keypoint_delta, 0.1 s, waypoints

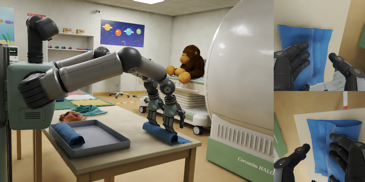R 228 364 1211, 30 93 19, -79 36 -50, 43, tips 0 -31 146, 23 30 147, 0 30 147, -23 29 147. L 151 365 1332, 29 94 19, 79 -35 50, 42, tips 0 31 145, 23 -32 147, 0 -29 147, -23 -29 147. Base. Camera 1233, 1 15 99, 100 -5 0

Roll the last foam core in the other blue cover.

R500502500519491513486508492t500491499i500508499m500515498r500509499 L500503499521490513483508490t500509499i500494499m500484499r500488499 B499500500
